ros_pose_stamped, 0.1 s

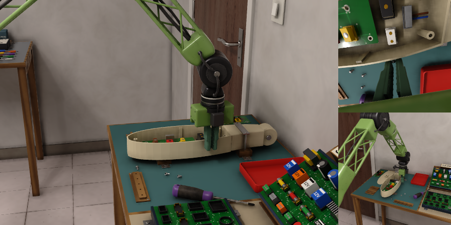R 924 -113 845, 0 1 -100, 99 13 0, 8. Base. Camera 583 -1248 1414, 18 92 -36, 98 -19 0
pose: {position: {x: 0.9240, y: -0.1129, z: 0.8450}, orientation: {x: -0.660, y: -0.751, z: -0.002, w: 0.003}}
gripper: {position: 0.0084}
base: {forward: 0.0000, left: 0.0000, turn_left: 0.000}

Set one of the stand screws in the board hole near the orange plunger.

pose: {position: {x: 0.9234, y: -0.1108, z: 0.8520}, orientation: {x: -0.660, y: -0.751, z: -0.002, w: 0.002}}
gripper: {position: 0.0086}
